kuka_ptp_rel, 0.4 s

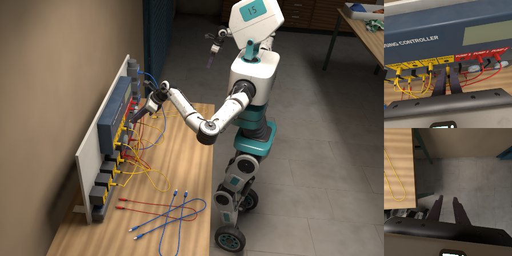R joints 132 90 -127 114 -92 81 -161, 415 -439 191, 25 2 -97, 10 -100 0, 32. L joints 58 81 -46 119 60 -78 52, 518 437 265, 62 18 -76, 28 -96 0, 12. Torso joints 389. Base. Camera -196 1679 1274, 25 -76 -59, -93 -35 6

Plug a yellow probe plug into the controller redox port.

L: PTP_REL {A1 0.23, A2 -2.22, A3 -0.11, A4 -3.36, A5 -0.87, A6 0.19, A7 -1.96}
L: GRIP(0.0)
